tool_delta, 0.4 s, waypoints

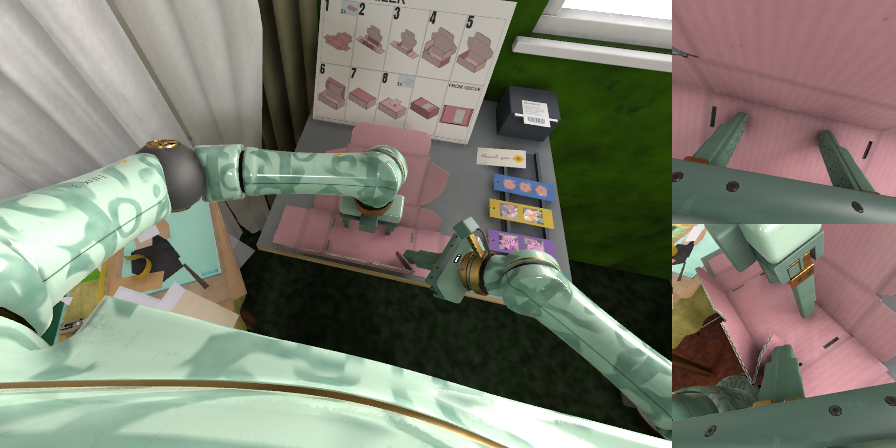R 147 535 227, -60 65 46, 60 -2 80, 0. L 68 558 310, 3 99 13, 98 0 -21, 80. Base. Camera 1374, 0 87 49, 100 0 0

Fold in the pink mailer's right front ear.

R491514491500500500500 L498498508501500501501 B500500500
